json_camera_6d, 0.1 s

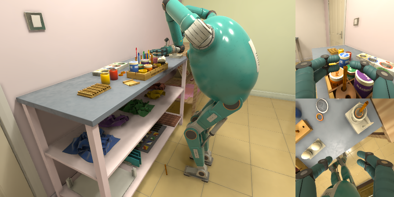R 274 -544 1474, 4 91 42, 87 -23 42, 61, tips 0 -40 145, 12 38 147, -12 38 147. L 28 -306 1102, -88 25 -41, -47 -35 81, 21, tips 0 20 130, 12 -18 131, -12 -18 131. Base. Camera 1167, -3 -91 -41
{"right": {"position": [0.274, -0.544, 1.474], "rotation": [-0.483, -0.349, 0.803, 0.875, -0.234, 0.424], "gripper": 0.061, "thumb": [0.000, -0.040, 0.145], "index": [0.012, 0.038, 0.147], "middle": [-0.012, 0.038, 0.147]}, "left": {"position": [0.028, -0.306, 1.102], "rotation": [-0.058, -0.901, -0.430, -0.474, -0.354, 0.806], "gripper": 0.021, "thumb": [0.000, 0.020, 0.130], "index": [0.012, -0.018, 0.131], "middle": [-0.012, -0.018, 0.131]}, "base": [0.000, 0.000, 0.000]}

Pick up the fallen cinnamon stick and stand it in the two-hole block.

{"right": {"position": [0.274, -0.545, 1.474], "rotation": [-0.483, -0.349, 0.803, 0.875, -0.234, 0.424], "gripper": 0.061, "thumb": [0.000, -0.040, 0.145], "index": [0.012, 0.039, 0.147], "middle": [-0.012, 0.038, 0.147]}, "left": {"position": [0.027, -0.312, 1.088], "rotation": [-0.109, -0.883, -0.457, -0.515, -0.343, 0.785], "gripper": 0.021, "thumb": [0.000, 0.019, 0.130], "index": [0.012, -0.019, 0.131], "middle": [-0.012, -0.019, 0.131]}, "base": [0.000, 0.000, 0.000]}
